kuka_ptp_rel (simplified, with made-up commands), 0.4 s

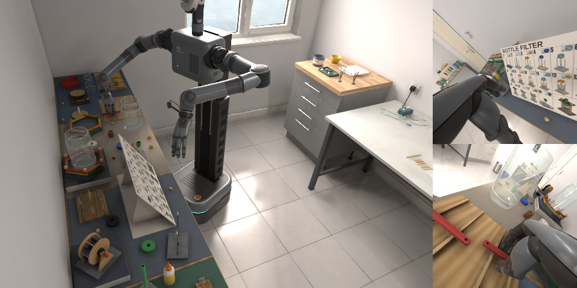R joints -16 69 -10 89 110 -57 -87, 358 -476 22, 0 -1 -100, 43 90 -1, 21, tips 16 28 124, 25 65 125, 6 65 125, -13 40 66. L joints 50 91 -55 111 -122 67 -108, 543 341 271, 0 1 -100, -87 -50 0, 96, tips 17 13 122, 29 -106 123, 6 -107 125, -18 -107 121. Torso joints 770. Base. Camera 1332 1136 1143, -64 -47 -61, -63 78 6

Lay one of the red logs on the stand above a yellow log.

R: PTP_REL {A1 -0.43, A2 0.15, A3 0.18, A4 0.43, A5 0.04, A6 0.22, A7 0.08}
R: GRIP(12.2)
R: SET_thumb({thumb_x 0.1, thumb_y 4.9, thumb_z 0.8})
R: SET_index({index_x -0.1, index_y -4.9, index_z -0.2})
R: SET_middle({middle_x 0.0, middle_y -5.8, middle_z 0.6})
L: PTP_REL {A1 -0.07, A2 0.17, A3 0.01, A4 0.09, A5 0.06, A6 -0.14, A7 0.02}
